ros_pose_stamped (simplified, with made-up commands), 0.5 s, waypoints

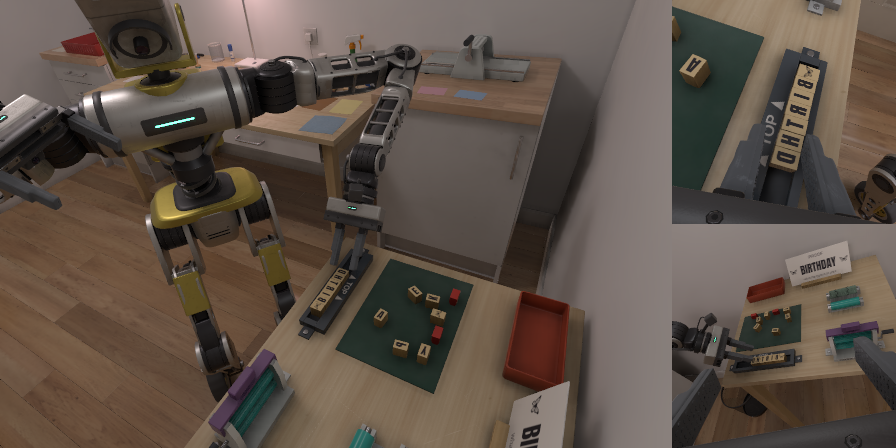R 330 -123 361, 53 71 -46, 74 -66 -15, 110. L 376 224 61, 47 -51 -72, -73 -69 1, 31. Base. Camera 885 39 605, -73 25 -64, 39 92 -8
right_pose: {position: {x: 0.3300, y: -0.1225, z: 0.3615}, orientation: {x: -0.796, y: -0.314, z: -0.441, w: 0.271}}
right_gripper: {position: 0.1100}
left_pose: {position: {x: 0.3756, y: 0.2236, z: 0.0607}, orientation: {x: 0.852, y: -0.366, z: 0.343, w: 0.150}}
left_gripper: {position: 0.0307}
base: {forward: 0.0000, left: 0.0000, turn_left: 0.000}

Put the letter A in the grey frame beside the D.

right_pose: {position: {x: 0.3305, y: -0.1234, z: 0.3617}, orientation: {x: -0.796, y: -0.314, z: -0.441, w: 0.271}}
left_pose: {position: {x: 0.4256, y: 0.2292, z: 0.0677}, orientation: {x: 0.921, y: -0.118, z: 0.369, w: 0.048}}
base: {forward: 0.0001, left: -0.0001, turn_left: -0.001}
